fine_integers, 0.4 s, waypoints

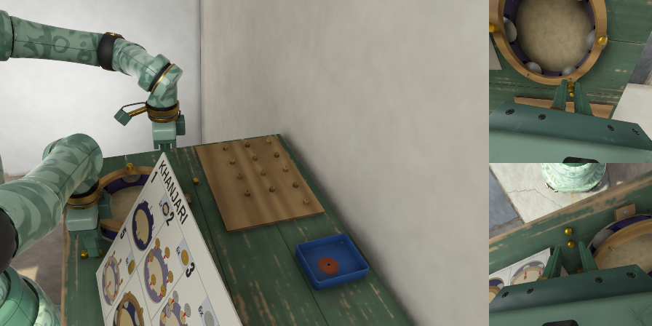R 368 -29 42, 0 0 -100, -20 98 0, 32. L 478 176 96, -1 -1 -100, -21 98 -1, 14. Base. Camera 636 -555 676, 2 79 -62, 100 2 6
36809,-2945,4191,-3111,31253,-47,3208,47794,17605,9604,3272,-31174,116,1403,0,0,0

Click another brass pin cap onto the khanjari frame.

36809,-2945,3791,-3056,31232,-35,3208,47794,17605,9204,3260,-31158,170,0,4,-6,0
